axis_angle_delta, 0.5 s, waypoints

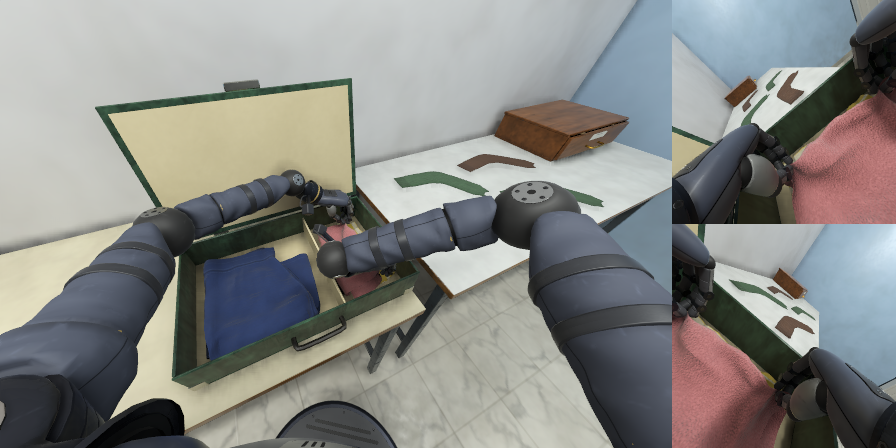R 503 -32 72, 19 -15 -97, 66 -71 24, 0, tips 14 41 123, 22 55 126, 4 55 126, -12 49 122, -28 51 110. L 663 80 73, 7 -23 -97, -42 88 -24, 0, tips 17 -44 122, 21 -57 125, 4 -54 124, -13 -51 122, -28 -54 109. Base. Head 10 45. Camera 130 14 594, 70 12 -71, 17 -99 0

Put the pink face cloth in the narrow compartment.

right position: 1.3 -1.6 -2.1; rotation: -0.64 -0.69 -0.34 3.5; thumb: 0.3 1.7 -0.7; index: -0.2 -1.1 -0.4; middle: 0.0 -0.6 -0.3; ring: 0.0 0.0 0.0; little: 0.0 0.0 0.0
left position: 0.9 -1.6 -1.6; rotation: -0.87 -0.43 0.22 3.6; thumb: 0.1 -1.1 -0.5; index: -0.1 1.0 -0.3; middle: 0.0 0.2 -0.1; ring: 0.0 0.0 0.0; little: 0.0 0.0 0.0
base: 0.0 0.0 0.0
